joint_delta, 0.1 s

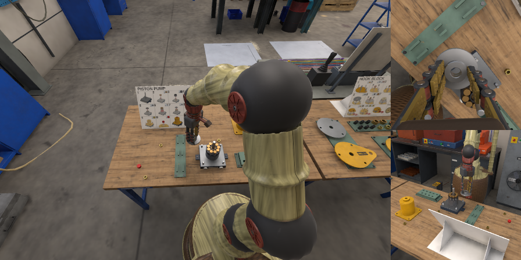R joints 4 -4 32 105 1 46 -36, 492 -27 1048, 1 1 -100, 53 -85 -1, 39. Torso joints 249. Base. Camera 45 161 1734, 56 -25 -79, -40 -92 0

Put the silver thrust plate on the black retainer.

R560465493528493519444490 B500500500
